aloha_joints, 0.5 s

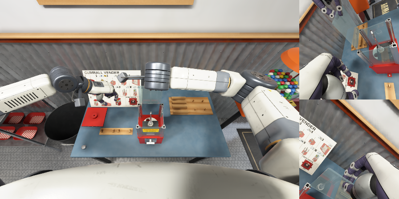R joints 69 22 -77 123 33 -105 86, 477 -5 442, 9 0 -100, 100 0 9, 0, tips 15 39 123, 24 53 125, 6 53 125, -10 43 56, -22 42 51. L joints 60 68 -75 121 80 -48 -10, 445 192 369, -1 0 -100, -50 87 0, 20, tips 15 -23 124, 15 -71 125, 6 -44 74, -10 -40 66, -21 -39 59. Torso joints 944. Base. Head 0 56. Camera 121 0 864, 56 0 -83, 0 -100 0
[1.055, 1.183, -1.309, 2.120, 1.400, -0.846, -0.167, 0.21, 0.015, -0.023, 0.124, 0.015, -0.071, 0.125, 0.006, -0.044, 0.074, -0.010, -0.040, 0.066, -0.021, -0.039, 0.059, 1.212, 0.381, -1.352, 2.139, 0.570, -1.824, 1.495, 0.00, 0.015, 0.039, 0.123, 0.024, 0.053, 0.125, 0.006, 0.053, 0.125, -0.010, 0.043, 0.056, -0.022, 0.042, 0.051, 0.944, 0.000, 0.000, 0.000, -0.002, 0.977]

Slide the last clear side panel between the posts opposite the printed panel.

[1.054, 1.184, -1.309, 2.120, 1.401, -0.846, -0.168, 0.21, 0.015, -0.022, 0.124, 0.015, -0.071, 0.125, 0.006, -0.044, 0.074, -0.010, -0.040, 0.065, -0.021, -0.040, 0.059, 1.204, 0.375, -1.368, 2.132, 0.554, -1.824, 1.497, 0.00, 0.016, 0.049, 0.120, 0.023, 0.048, 0.124, 0.005, 0.048, 0.123, -0.010, 0.042, 0.057, -0.022, 0.042, 0.051, 0.944, 0.000, 0.000, 0.000, -0.003, 0.977]
